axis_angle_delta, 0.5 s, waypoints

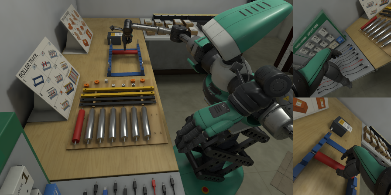R 421 -747 85, 4 -1 -100, -18 -98 0, 22, tips 15 21 125, 15 73 126, 6 43 74, -10 40 66, -21 40 59. L 419 344 302, 0 0 -100, -99 16 0, 96, tips 15 12 123, 21 -106 124, 4 -106 125, -13 -107 122, -28 -104 102. Base. Camera 665 630 710, -24 -75 -62, -96 27 4

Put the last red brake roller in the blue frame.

right position: 3.6 6.7 5.4; rotation: 0.00 -0.02 1.00 9.0; thumb: 0.0 0.0 0.0; index: 0.0 -0.1 0.0; middle: 0.0 0.0 0.0; ring: 0.0 0.0 0.0; little: -0.1 0.0 0.0
left position: 0.0 0.0 0.0
base: 0.0 0.0 0.0
